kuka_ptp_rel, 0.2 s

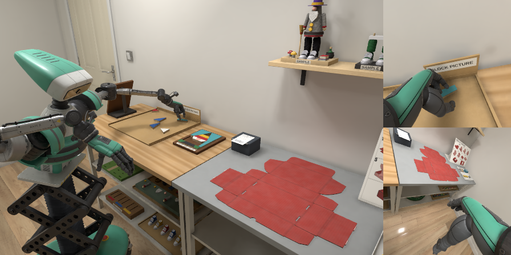R joints 47 117 -11 138 99 -61 44, 404 -290 226, 0 0 -100, 100 0 0, 96, tips 15 -12 123, 21 106 124, 4 106 125, -13 107 122, -28 104 102. L joints 68 91 -65 80 67 -45 73, 527 665 55, 33 -16 -93, -42 -91 1, 21, tips 15 -22 124, 15 -72 125, 6 -44 74, -10 -41 66, -21 -39 60. Torso joints 174. Base. Camera 752 -1092 725, -8 92 -39, 100 8 -3

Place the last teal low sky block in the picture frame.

R: PTP_REL {A1 0.15, A2 0.03, A3 -0.20, A4 -0.01, A5 0.02, A6 0.05, A7 -0.09}
L: PTP_REL {A1 -0.69, A2 -0.51, A3 -0.24, A4 -3.41, A5 1.76, A6 2.53, A7 -1.66}
L: GRIP(21.3)
